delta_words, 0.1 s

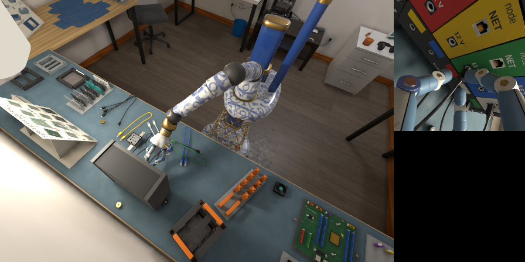R -173 831 327, -44 54 -72, -88 -42 23, 23, tips 0 -20 147, 15 9 146, -17 11 147. Base. Camera 953, 6 85 52, 100 -7 0

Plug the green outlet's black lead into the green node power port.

R right 0 tipaway 0 close 3t500502500i499499501m502498500 B500500500
